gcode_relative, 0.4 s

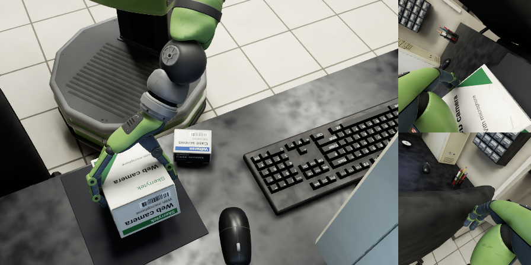R 721 13 249, 0 0 -100, 100 0 0, 118, tips 15 -28 141, 23 110 144, 6 110 144. L 676 545 90, 32 29 -90, -79 61 -8, 118, tips 15 27 141, 23 -110 143, 6 -109 144. Camera 974 815 820, -51 -26 -82, -48 88 2

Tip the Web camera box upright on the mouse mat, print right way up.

T1 G91 G1 X0.0 Y0.1 Z0.0
T2 G91 G1 X-1.0 Y-3.1 Z12.0 A12.5 B-8.0 C-1.2 S107.0
